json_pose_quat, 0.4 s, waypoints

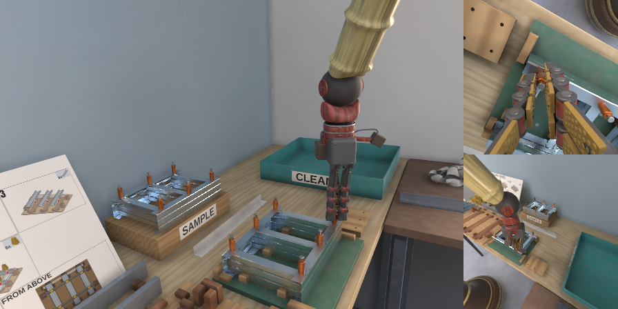R 276 -531 83, 1 0 -100, -15 99 0, 10. Base. Camera 341 145 431, 23 -93 -30, -97 -22 -7
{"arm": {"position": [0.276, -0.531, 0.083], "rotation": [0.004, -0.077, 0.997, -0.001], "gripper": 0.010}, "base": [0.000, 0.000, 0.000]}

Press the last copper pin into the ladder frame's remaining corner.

{"arm": {"position": [0.277, -0.531, 0.078], "rotation": [0.001, -0.077, 0.997, 0.003], "gripper": 0.000}}
